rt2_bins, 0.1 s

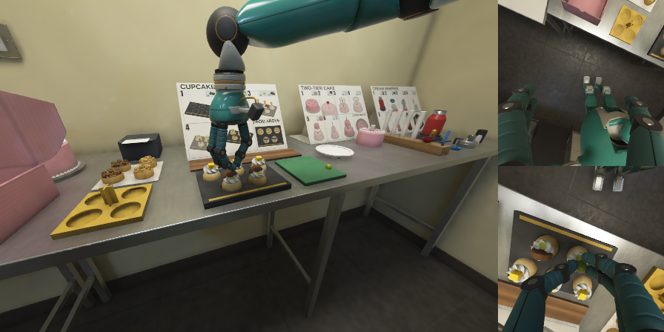R 472 -251 87, 1 1 -100, -11 99 1, 7, tips 0 -13 145, 12 9 145, -12 14 146. L 382 215 412, -1 -1 -100, 0 -100 1, 126, tips 0 75 145, 12 -74 147, -12 -74 147. Base. Head -39 24. Camera 179 -59 234, 71 -58 -41, -63 -77 0

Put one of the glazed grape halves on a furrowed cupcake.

0 128 127 124 128 129 128 255 128 128 128 128 128 128 128 128 128 128 128 128 128 128 128 0 128 128 128 128 128 128 128 128 128 128 128 128 128 128
